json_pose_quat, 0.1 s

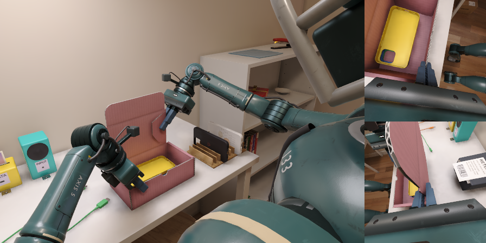R 601 -71 145, -2 73 -69, 100 6 3, 6. L 475 90 63, -1 -50 -86, -100 0 1, 2. Base. Camera 4 331 485, 70 -58 -42, -64 -77 -2
{"right": {"position": [0.601, -0.071, 0.145], "rotation": [0.277, -0.626, -0.672, -0.282], "gripper": 0.006}, "left": {"position": [0.475, 0.090, 0.063], "rotation": [0.187, 0.682, -0.683, 0.181], "gripper": 0.002}, "base": [0.000, 0.000, 0.000]}

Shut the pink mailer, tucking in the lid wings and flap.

{"right": {"position": [0.601, -0.070, 0.144], "rotation": [0.278, -0.624, -0.674, -0.281]}, "left": {"gripper": 0.000}}
